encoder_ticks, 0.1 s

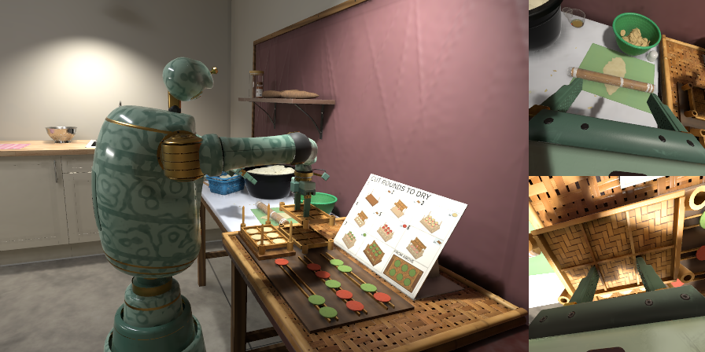R joints 103 0 -107 64 -106 92 36, 543 22 158, -1 -1 -100, 0 -100 1, 63. L joints 39 98 -52 136 39 -50 -90, 461 403 204, 77 4 -64, 5 -100 -1, 110. Torso joints 289. Base. Camera -45 -1102 563, 35 91 -21, 93 -35 3
3222,2045,826,2782,840,3093,2453,63,2490,3160,1453,3590,2486,1475,1022,110,289,0,0,2048

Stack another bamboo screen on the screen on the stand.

3277,2075,846,2872,851,3127,2495,53,2490,3160,1453,3590,2487,1474,1022,110,290,0,0,2048
